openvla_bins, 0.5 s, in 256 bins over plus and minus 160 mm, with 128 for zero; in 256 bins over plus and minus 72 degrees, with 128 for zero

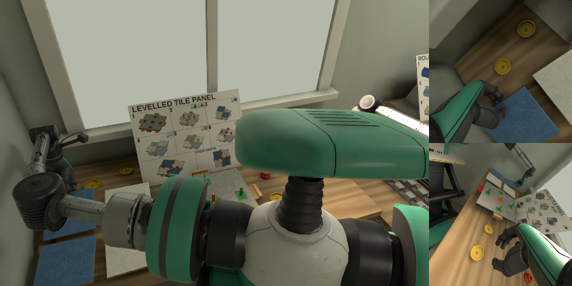R 362 59 992, 1 80 60, -100 3 -3, 26, tips 15 26 124, 24 68 125, 6 68 125, -10 40 66, -22 39 60. L -479 172 998, 19 98 -4, 23 -8 -97, 6, tips 16 -42 122, 24 -63 124, 6 -63 125, -10 -42 56, -22 -42 51. Base. Camera 798, 0 -80 -60

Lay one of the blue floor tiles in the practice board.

128 128 128 128 128 128 70 128 128 128 128 128 128 128 128 128 128 128 128 128 128 128 135 111 87 136 127 129 0 128 128 128 128 129 127 128 129 127 128 128 128 128 128 128 128 128 128
